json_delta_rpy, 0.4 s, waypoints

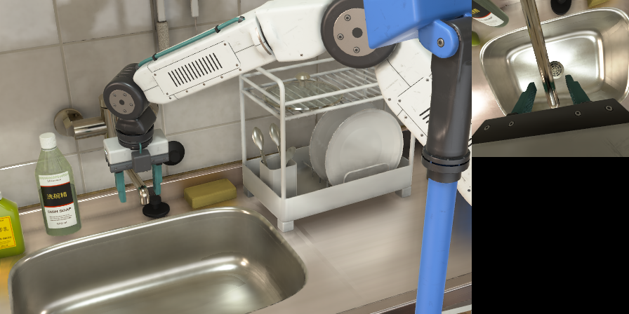R 697 518 978, 17 1 -99, 9 -100 0, 58. Camera -464 638 1607, 87 -24 -44, -28 -96 -4

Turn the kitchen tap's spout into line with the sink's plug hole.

{"arm": {"position": {"x": -2.9, "y": -0.5, "z": 6.2}, "grip": 0.63}}
